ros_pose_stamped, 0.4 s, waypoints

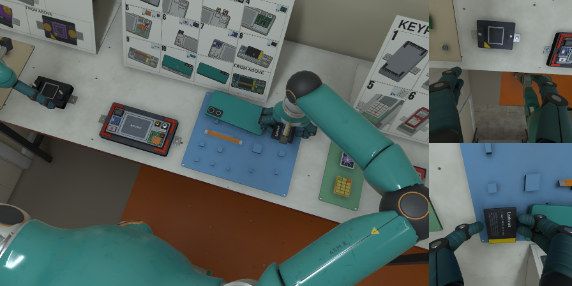R 520 -239 881, 0 0 -100, 2 100 0, 54, tips 0 -36 134, 12 36 135, -12 35 136. L 380 393 990, 1 -1 -100, 0 -100 1, 126, tips 0 75 145, 12 -74 147, -12 -74 147. Base. Camera 134 -175 1794, 31 10 -94, 29 -96 -1
right_pose: {position: {x: 0.5197, y: -0.2391, z: 0.8806}, orientation: {x: -0.010, y: -1.000, z: -0.001, w: 0.002}}
right_gripper: {position: 0.0545}
right_thumb: {thumb_x: 0.0000, thumb_y: -0.0362, thumb_z: 0.1344}
right_index: {index_x: 0.0115, index_y: 0.0356, index_z: 0.1355}
right_middle: {middle_x: -0.0115, middle_y: 0.0351, middle_z: 0.1358}
left_pose: {position: {x: 0.3799, y: 0.3926, z: 0.9902}, orientation: {x: 1.000, y: 0.000, z: 0.004, w: 0.004}}
left_gripper: {position: 0.1261}
left_thumb: {thumb_x: 0.0000, thumb_y: 0.0751, thumb_z: 0.1454}
left_index: {index_x: 0.0115, index_y: -0.0740, index_z: 0.1466}
left_middle: {middle_x: -0.0115, middle_y: -0.0740, middle_z: 0.1465}
base: {forward: 0.0000, left: 0.0000, turn_left: 0.000}

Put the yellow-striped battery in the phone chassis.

right_pose: {position: {x: 0.5201, y: -0.2398, z: 0.8653}, orientation: {x: -0.006, y: -1.000, z: 0.003, w: 0.000}}
right_gripper: {position: 0.0548}
right_thumb: {thumb_x: 0.0000, thumb_y: -0.0363, thumb_z: 0.1343}
right_index: {index_x: 0.0115, index_y: 0.0359, index_z: 0.1355}
right_middle: {middle_x: -0.0115, middle_y: 0.0354, middle_z: 0.1359}
left_pose: {position: {x: 0.3798, y: 0.3925, z: 0.9905}, orientation: {x: 1.000, y: 0.000, z: 0.004, w: 0.004}}
base: {forward: 0.0000, left: -0.0001, turn_left: 0.000}
